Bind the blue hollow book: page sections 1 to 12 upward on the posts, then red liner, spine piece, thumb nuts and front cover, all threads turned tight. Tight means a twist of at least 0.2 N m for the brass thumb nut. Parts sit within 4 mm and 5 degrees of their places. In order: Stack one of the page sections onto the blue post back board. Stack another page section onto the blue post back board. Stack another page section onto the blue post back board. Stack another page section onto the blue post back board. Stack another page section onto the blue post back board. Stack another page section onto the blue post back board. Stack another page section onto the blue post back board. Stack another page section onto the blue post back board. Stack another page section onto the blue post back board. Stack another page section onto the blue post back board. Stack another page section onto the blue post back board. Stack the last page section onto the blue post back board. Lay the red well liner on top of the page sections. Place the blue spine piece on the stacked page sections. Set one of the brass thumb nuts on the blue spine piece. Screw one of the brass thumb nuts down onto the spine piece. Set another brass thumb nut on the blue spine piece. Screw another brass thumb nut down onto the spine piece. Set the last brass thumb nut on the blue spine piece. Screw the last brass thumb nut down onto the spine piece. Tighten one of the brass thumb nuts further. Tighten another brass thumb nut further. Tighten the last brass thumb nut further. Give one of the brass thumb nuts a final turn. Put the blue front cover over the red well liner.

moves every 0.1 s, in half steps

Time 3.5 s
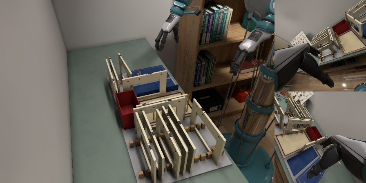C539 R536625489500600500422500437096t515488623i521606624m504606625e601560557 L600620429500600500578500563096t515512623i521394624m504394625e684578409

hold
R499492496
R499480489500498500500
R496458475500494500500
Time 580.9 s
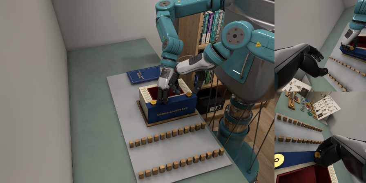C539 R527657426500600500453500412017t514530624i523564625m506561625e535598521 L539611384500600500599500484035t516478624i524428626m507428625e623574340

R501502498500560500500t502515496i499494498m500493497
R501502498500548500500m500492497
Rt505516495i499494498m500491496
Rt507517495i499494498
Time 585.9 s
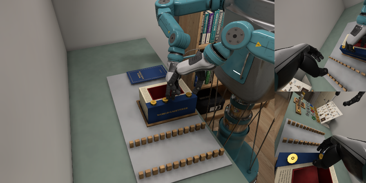C539 R536652428499600500465500406035t515522624i523571626m506572625e534596523 L539611384500600500599500484035t516478624i524428626m507428625e623574340

R511500503501462498500e498494512
R511500503500462500500e500494508
R511500504500462500500
R513500504500464500500
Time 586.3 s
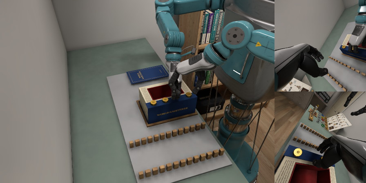C539 R539652429500600500492500400035t515522624i523571626m506572625e534594525 L539611384500600500599500484035t516478624i524428626m507428625e623574340

R513500504500464500500
R511500503500462500500
R511500503500462500500
R513500504501462498500
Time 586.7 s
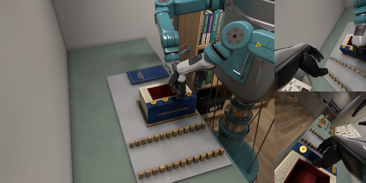C539 R541652430500600499519500402035t515522624i523571626m506572625e534595525 L539611384500600500599500484035t516478624i524428626m507428625e623574340

R513500504500462500500
R513502504500462500500
R512500502500462500500
R511500503500462500500
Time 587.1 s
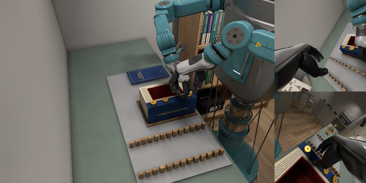C539 R544652431500600499546499411035t515522624i523571626m506572625e535598522 L539611384500600500599500484035t516478624i524428626m507428625e623574340

R511500503500462500500
R513500504502462501500e503502478
R513500504502464501500e503500476
R512500502500464500500e504502474
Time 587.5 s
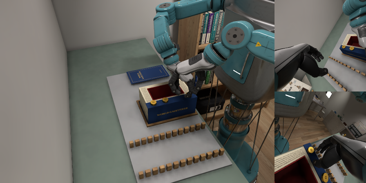C539 R547652431500600500568500427035t515522624i523571626m506572625e535600518 L539611384500600500599500484035t516478624i524428626m507428625e623574340

R511502503500462500500
R513502504500462500500
R511500503500464500500
R512498502500464500500
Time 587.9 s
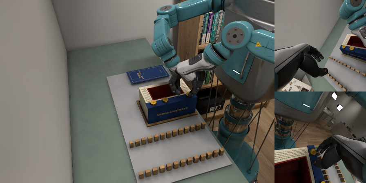C539 R549652432500600499586499449035t515522624i523571626m506572625e536601512 L539611384500600500599500484035t516478624i524428626m507428625e623574340

R513500504502462501500
R513500504502462501500
R511500503500462500500
R512500502500464500500
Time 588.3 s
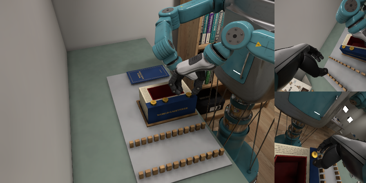C539 R552652433500600500597499475035t515522624i523571626m506572625e538601506 L539611384500600500599500484035t516478624i524428626m507428625e623574340

R511500503500466500500e507492469
R510502503500472500500
R506506502502480501500
R504508501502490501500
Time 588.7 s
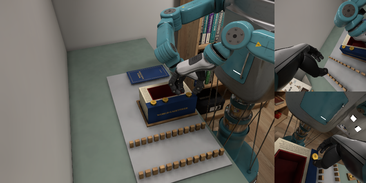C539 R554652433501600500600499493035t515522624i523571626m506572625e540601500 L539611384500600500599500484035t516478624i524428626m507428625e623574340

hold
R500502500
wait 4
R500504500
R500508500
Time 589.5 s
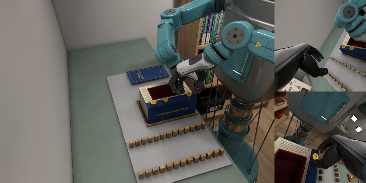C539 R554653433500600500600500493035t515522624i523571626m506572625e540601500 L539611384500600500599500484035t516478624i524428626m507428625e623574340

R500510500
R500512500498500501500
R500514500
R500514500
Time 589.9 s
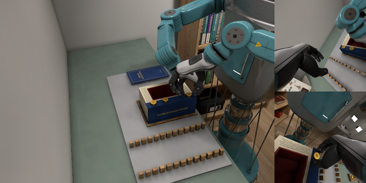C539 R554656433500600499600500493035t515522624i523571626m506572625e540602500 L539611384500600500599500484035t516478624i524428626m507428625e623574340

R500510500
hold
hold
Rt500506500i500494500m500495500
Rt500512500i500488500m500489500
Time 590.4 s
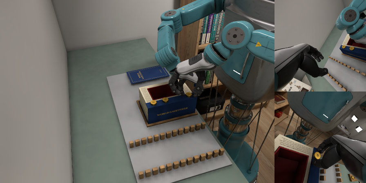C539 R554657433500600499600500493033t515523624i524571626m506571625e540603500 L539611384500600500599500484035t516478624i524428626m507428625e623574340

Rt500512500i500488500m500488500
Rt500504500i500492499m500495500
Rt500498499i500497499m500495500
Rt501514495i499491497m500494497
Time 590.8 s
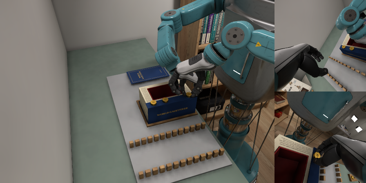C539 R554657433500600499600500493020t515527625i524563626m506562626e540603500 L539611384500600500599500484035t516478624i524428626m507428625e623574340

Rt503528490i497485495m500489495
Rt504538484i496481493m499485492
Rt505537484
Ri497481492
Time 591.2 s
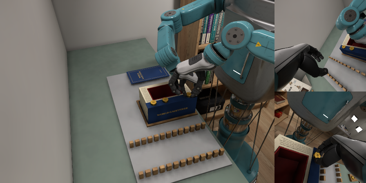C539 R554657433500600499600500493015t512531624i523561626m506560625e540603500 L539611384500600500599500484035t516478624i524428626m507428625e623574340

Rt508534485i498480492
hold
hold
hold
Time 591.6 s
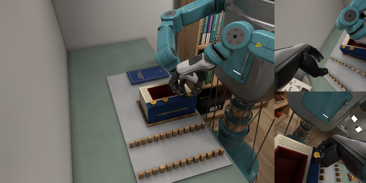C539 R554657433500600499600500493013t512532624i526561626m505558624e540603500 L539611384500600500599500484035t516478624i524428626m507428625e623574340

R501504504502500501500t509531487m500490495
Rt510530487i494482493m500491495
Rt510529488i494483493
Rt510527489m500493496
Ri495483494
R501502504502520501500t511526490m501493497
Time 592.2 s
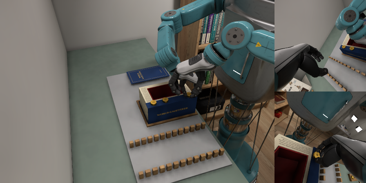C539 R554657433500600499600500493012t511532623i525561626m505557623e540603500 L539611384500600500599500484035t516478624i524428626m507428625e623574340

R501504504502552501500t511527489
R501504504500558500500i496482493e482502559
R503504505500534500500
R503504505t510526490
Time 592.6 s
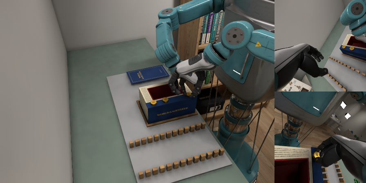C539 R554657433500600499593500463013t513532624i525562626m506557624e538603508 L539611384500600500599500484035t516478624i524428626m507428625e623574340

hold
hold
R503504505500526500500
R503504505500550500500
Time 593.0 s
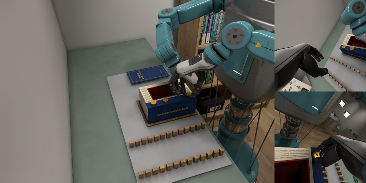C539 R554657433500600499590500456013t513531624i525562626m506557624e537603510 L539611384500600500599500484035t516478624i524428626m507428625e623574340

R503504505500540500500t510526490m500495497
hold
hold
hold
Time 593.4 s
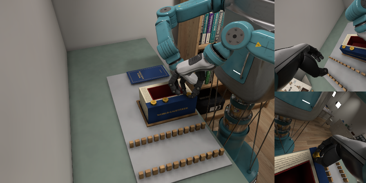C539 R554657433500600499581500441013t513531624i525562626m506557624e536604515 L539611384500600500599500484035t516478624i524428626m507428625e623574340

R505504504502528501500
R505504504502550501500
R505504504501538498500t511527489e493488529
R505504504501516498500
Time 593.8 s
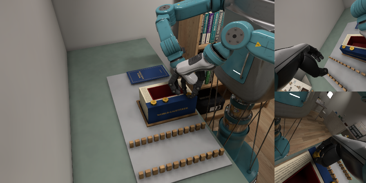C539 R553657433500600499565500424013t513531624i525562626m506557624e535602520 L539611384500600500599500484035t516478624i524428626m507428625e623574340

hold
Rt512528489i496481492m500494497
R506502502502504501500
R506504502502528501500
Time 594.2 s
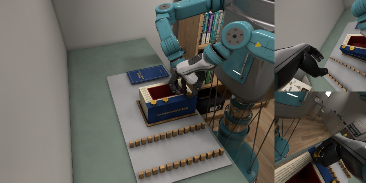C539 R553657433500600500563500423013t513531624i525562626m505557624e535601521 L539611384500600500599500484035t516478624i524428626m507428625e623574340

R506504502500548500500t512528488i495479491
R506502502500538500500
R506502502t512530487i496480492m500494497
Rt512532486i497479492m500493497
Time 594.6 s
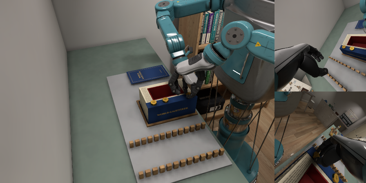C539 R553657433499600500544500410013t514531624i523562626m505557623e535599524 L539611384500600500599500484035t516478624i524428626m507428625e623574340

hold
R506502502501504498500i497477491
R506504502501528498500
R508504500500548500500
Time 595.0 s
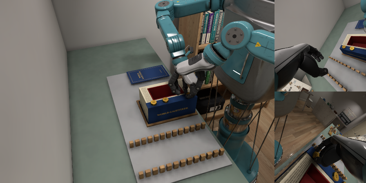C539 R553657433500600499536500407011t515532624i528561626m505554622e534599525 L539611384500600500599500484035t516478624i524428626m507428625e623574340

R510502501500536500500t511529488m501499500
R510502501501516498500t512526489i491480491m501501500
Rt513523491i491481492m501501500
Rt513521492i492483493m500501501
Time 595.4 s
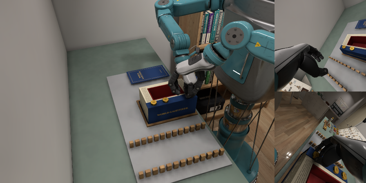C539 R553657433499600499520499402011t513532624i527562626m506555623e534598527 L539611384500600500599500484035t516478624i524428626m507428625e623574340

Rt510516495i495486495
R509504499502498499500t503505499i498495499m500500501
R508504500502494499500t499500500i501500500m500500499
R508504500501482498500t500499500i501501500m500501500
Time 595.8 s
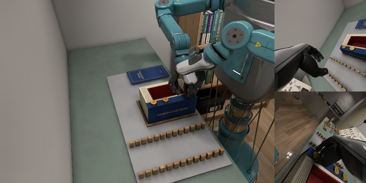C539 R553656433499600500522500403014t512530624i527562626m505556623e534598526 L539611384500600500599500484035t516478624i524428626m507428625e623574340

R508504500500464500500i501502500m500502500
R506504502502444501500t501499499i501503500m500503500
R506504502502430499500t501496500i500507500m501508501
R506504502502418499500t502491500i500511499m501516502
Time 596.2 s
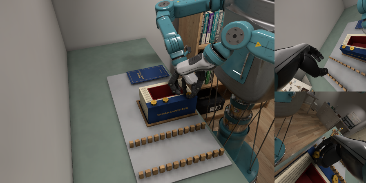C539 R553657433499600500555500417019t513528624i527565626m505559623e535600522 L539611384500600500599500484035t516478624i524428626m507428625e623574340

R506504502500414500500t502493500i498512499m501517502
R504502501500426500500t502496500i497510499m501509501
R502502499501446498500t501505501i497499501m500497501
R501500498500468500500t501512501i499490501m500489501
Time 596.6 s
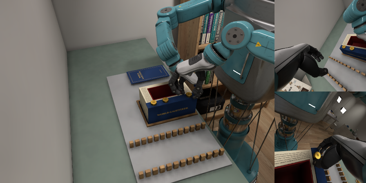C539 R554657433500600499590500455037t515522624i524575625m507573625e537603511 L539611384500600500599500484035t516478624i524428626m507428625e623574340

R500502500t500513500m500488500
Rt500507500i500488500
R500504500502502501500t500501499i500494500m500494500
R502504501502504501500t500503499i500499500m500498500
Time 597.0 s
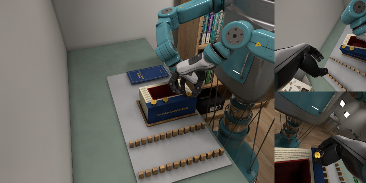C539 R554656433499600500592500460020t515528625i524563626m507562626e537603509 L539611384500600500599500484035t516478624i524428626m507428625e623574340

R500504500500504500500t501518495i499495498m499494497e498496506
Rt503532489i498490496m499489494e499496504
Rt505539482i497484493m499484491
R502502501501502498500t506536483
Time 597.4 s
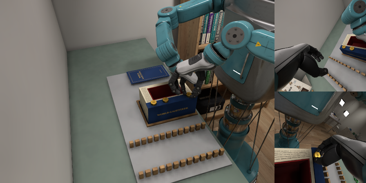C539 R554657433499600500591500459016t514531625i524563625m506562625e537602510 L539611384500600500599500484035t516478624i524428626m507428625e623574340

R502502501t506536483i497482493m499482491
R502502501500506500500t507535484
R502502501500536500500
R502502501500562500500
